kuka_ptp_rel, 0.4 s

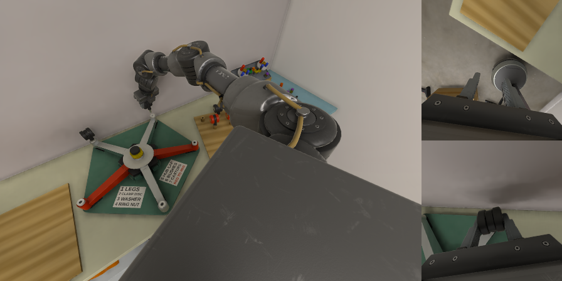R joints 83 35 -103 47 -47 -3 112, 753 -457 148, 47 -7 -88, -14 -99 0, 45. L joints 104 48 -115 131 -73 -3 -16, 400 311 202, 0 0 -100, -12 -99 0, 51. Torso joints 841. Base. Head -57 52. Camera 93 -61 710, 33 -52 -79, -84 -54 0

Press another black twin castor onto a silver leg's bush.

R: PTP_REL {A1 -0.22, A2 -0.52, A3 -0.05, A4 -0.80, A5 0.09, A6 0.17, A7 -0.17}
R: GRIP(33.4)
L: PTP_REL {A1 -0.12, A2 0.22, A3 -0.06, A4 -0.43, A5 0.10, A6 0.05, A7 -0.63}
